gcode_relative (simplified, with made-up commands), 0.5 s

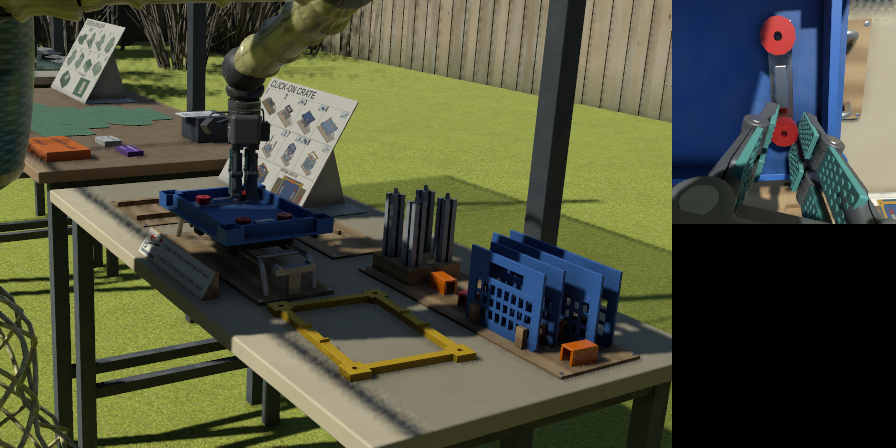R 609 72 128, 0 -1 -100, 29 96 0, 23. Base. Camera -112 -1554 562, 48 83 -27, 87 -49 5

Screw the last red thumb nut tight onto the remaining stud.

G91 G1 X0.0 Y0.0 Z0.0 A0.3 B-0.1 C-53.9 S12.0
